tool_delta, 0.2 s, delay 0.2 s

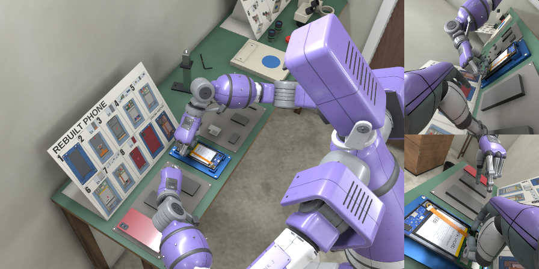R -39 1135 812, -1 100 -2, -53 -2 -85, 6, tips 17 32 107, 18 62 108, 7 43 73, -10 40 65. L -98 1100 665, -26 84 47, -18 44 -88, 55, tips 15 1 125, 15 -94 126, 6 -44 74, -10 -40 66. Base. Camera 1159, 0 79 61, 100 0 0

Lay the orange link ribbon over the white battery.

R489500493t500500500i500500500m500500502r500500500 L500500500500500500499i500500500m500500500r500500500 B500500500
